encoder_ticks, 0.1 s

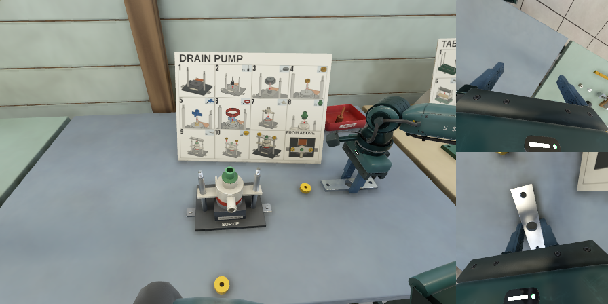R joints 103 80 -120 103 -92 73 -55, 393 -436 813, 0 0 -100, 98 -21 0, 33. L joints 105 71 -86 108 101 -106 39, 402 348 1014, 0 0 -100, 0 100 0, 110. Torso joints 329. Base. Head -16 42. Camera 110 -23 1264, 72 -20 -67, -27 -96 0
3222,2955,681,3225,1004,2878,1426,33,3245,2853,1070,3281,3196,845,2496,110,329,0,0,2048,1869,2523

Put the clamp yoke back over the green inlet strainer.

3231,2960,690,3232,1006,2895,1429,1,3244,2854,1070,3281,3196,845,2496,110,329,0,0,2048,1870,2523
